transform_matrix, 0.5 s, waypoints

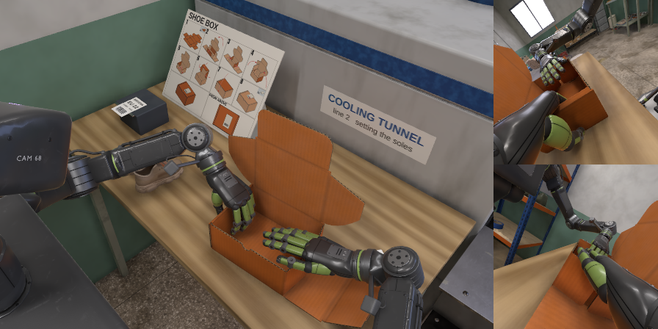R 456 -87 22, -28 42 -87, -15 87 47, 29, tips 50 105 75, 27 144 97, 4 153 102, -18 145 98, -40 121 88. L 449 111 25, -13 -14 -98, -9 99 -13, 13, tips 16 -35 123, 21 -62 125, 4 -63 124, -12 -65 122, -28 -62 109. Base. Camera 49 -343 770, 53 52 -67, 70 -71 0
right matrix: -0.949 -0.149 -0.277 0.456 -0.258 0.872 0.416 -0.087 0.180 0.466 -0.866 0.022; gripper: 0.029; thumb: 0.050 0.105 0.075; index: 0.027 0.144 0.097; middle: 0.004 0.153 0.102; ring: -0.018 0.145 0.098; little: -0.040 0.121 0.088
left matrix: -0.987 -0.093 -0.131 0.449 -0.074 0.987 -0.140 0.111 0.143 -0.128 -0.981 0.025; gripper: 0.013; thumb: 0.016 -0.035 0.123; index: 0.021 -0.062 0.125; middle: 0.004 -0.063 0.124; ring: -0.012 -0.065 0.122; little: -0.028 -0.062 0.109
base: 0.000 0.000 0.000

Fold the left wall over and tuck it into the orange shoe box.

right matrix: -0.949 -0.149 -0.277 0.453 -0.258 0.873 0.413 -0.087 0.180 0.464 -0.868 0.018; gripper: 0.030; thumb: 0.051 0.104 0.075; index: 0.027 0.143 0.096; little: -0.040 0.123 0.086
left matrix: -0.985 -0.088 -0.149 0.447 -0.076 0.993 -0.086 0.111 0.156 -0.074 -0.985 -0.001; gripper: 0.000; thumb: 0.015 -0.040 0.122; index: 0.021 -0.059 0.124; middle: 0.004 -0.062 0.124; ring: -0.012 -0.064 0.121; little: -0.028 -0.061 0.109
